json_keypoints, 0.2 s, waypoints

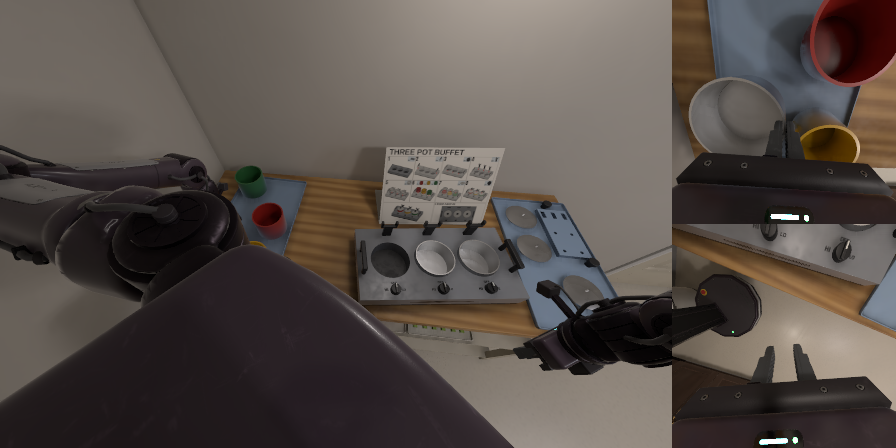R 437 -189 217, 0 0 -100, 92 -39 0, 26. L 122 588 121, 0 0 -100, 61 -79 0, 4. Base. Head 47 55. Camera 103 55 764, 39 41 -82, 73 -69 0
{"right": {"points": [436.7, -188.4, 337.1, 415.5, -179.8, 217.1, 457.8, -198.0, 217.1]}, "left": {"points": [121.8, 587.7, 241.0, 129.3, 578.2, 121.0, 114.6, 597.4, 121.0]}, "base": [0.0, 0.0, 0.000], "head": [0.812, 0.961]}

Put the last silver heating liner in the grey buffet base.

{"right": {"points": [436.6, -188.7, 337.1, 415.3, -180.0, 217.1, 457.7, -198.2, 217.1]}, "left": {"points": [123.7, 586.4, 263.0, 130.1, 578.7, 143.0, 117.6, 595.0, 143.0]}, "base": [0.1, -0.1, 0.000]}
